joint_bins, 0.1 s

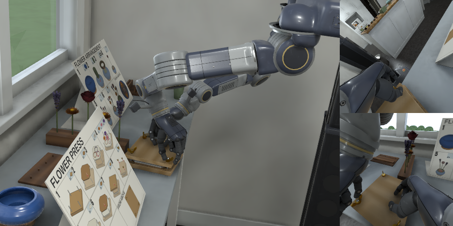R joints 49 40 -106 91 28 -31 63, 450 30 56, -9 56 -82, 98 17 2, 11, tips 19 28 123, 17 62 123, 7 44 73, -10 41 65, -21 39 58. L joints 17 75 -114 68 105 -94 -147, 385 138 65, 0 2 -100, 95 -33 -1, 10, tips 18 -33 123, 15 -72 125, 7 -43 74, -10 -41 66, -21 -39 60. Torso joints 655. Base. Camera 74 1392 730, 23 -90 -37, -96 -28 9

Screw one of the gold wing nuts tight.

128 128 128 128 128 128 128 56 128 128 128 128 128 128 128 128 128 128 128 128 128 128 128 130 129 128 129 128 127 128 128 126 128 127 128 128 128 128 128 128 128 128 128 128 128 128 128 128 128 128
